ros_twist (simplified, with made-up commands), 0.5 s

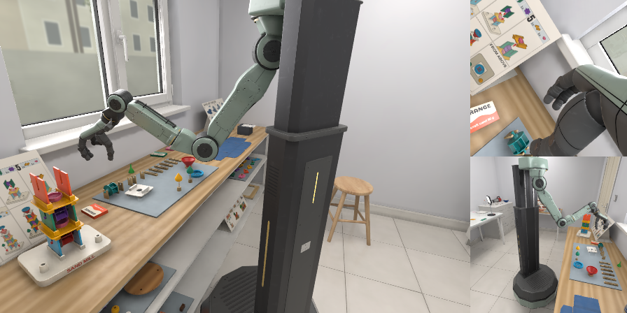R 463 522 224, 18 -12 -98, 61 79 2, 66, tips 19 14 149, 31 99 150, 8 99 150, -13 48 80. Base. Camera -619 632 595, 76 -55 -35, -57 -82 4

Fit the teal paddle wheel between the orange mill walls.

twist: {linear: {x: 0.099, y: -0.051, z: -0.178}, angular: {x: 0.06, y: 0.10, z: -0.60}}
gripper: {position: 0.066}
thumb: {thumb_x: 0.000, thumb_y: 0.000, thumb_z: 0.000}
index: {index_x: 0.000, index_y: 0.000, index_z: 0.000}
middle: {middle_x: 0.000, middle_y: 0.000, middle_z: 0.000}
ring: {ring_x: 0.000, ring_y: 0.000, ring_z: 0.000}
cmd_vel: {linear: {x: 0.000, y: 0.000}, angular: {z: 0.000}}
